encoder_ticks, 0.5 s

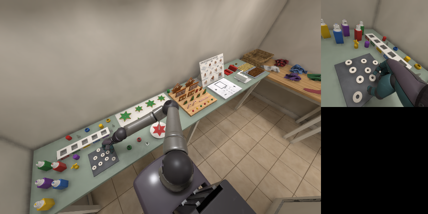R joints 33 100 66 105 54 -30 -120, 461 270 52, -22 29 -93, 80 60 0, 22, tips 15 21 124, 15 73 125, 6 44 74, -10 40 66, -22 39 59. Torso joints 847. Base. Camera 8 111 890, 55 -36 -76, -55 -84 0
2429,3189,2798,3243,2663,1704,687,22,15,21,124,15,73,125,6,44,74,-10,40,66,-22,39,59,847,0,0,2048

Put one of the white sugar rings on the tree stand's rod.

2339,3128,2720,3128,2965,1851,396,22,15,21,124,15,73,125,6,44,74,-10,40,66,-21,39,59,847,0,0,2048
